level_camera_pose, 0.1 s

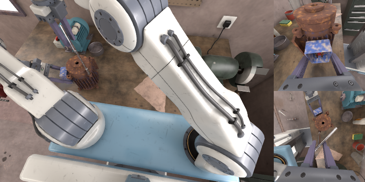R -246 345 374, -1 100 1, 37 0 93, 23. L -389 638 407, 79 60 11, 13 0 -99, 62. Camera 726, -1 90 44, 100 1 0
R439586344499600501537500593023 L403659352579560511513500401062

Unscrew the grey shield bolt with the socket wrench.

R439588343499600500536500593000 L403659352580560510512500401051
